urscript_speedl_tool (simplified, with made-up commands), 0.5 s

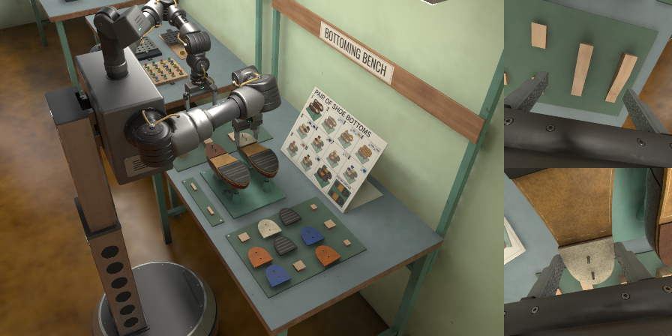R -20 1172 1516, -3 100 5, -87 0 -49, 72. L -206 1123 1665, 0 100 0, -87 0 -49, 108. Base. Camera 1315, 0 66 75, 100 0 0

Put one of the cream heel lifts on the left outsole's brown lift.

right: speedl(in_tool([0.000, 0.000, -0.006, 0.00, 0.00, 0.00]), a=5)
right: rq_move(60)
left: speedl(in_tool([0.000, 0.000, 0.000, 0.00, 0.00, 0.00]), a=5)
left: rq_move(5)
set_base([0.000, 0.000, 0.000])
